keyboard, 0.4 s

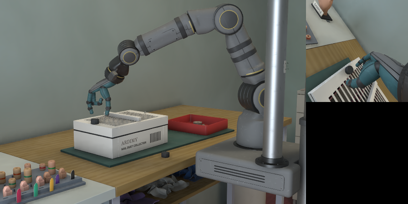R -175 238 1331, 1 100 0, -89 1 45, 30, tips 13 10 104, 13 69 105, 5 36 63. Base. Camera 385, 0 15 99, 100 1 0

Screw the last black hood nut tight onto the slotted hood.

> d9 r1 q16
